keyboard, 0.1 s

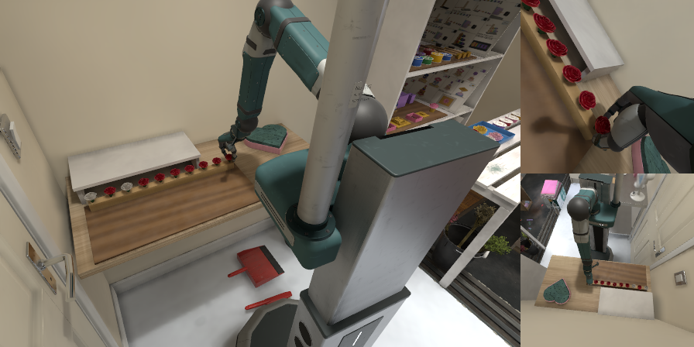R -90 666 960, 11 99 11, -73 0 68, 20, tips 15 22 124, 15 71 126, 6 44 74. Base. Camera 734, 3 61 79, 100 -6 0

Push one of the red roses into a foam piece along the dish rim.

> x3 thumb 0 -2 0 index 0 2 0 middle 0 0 -2
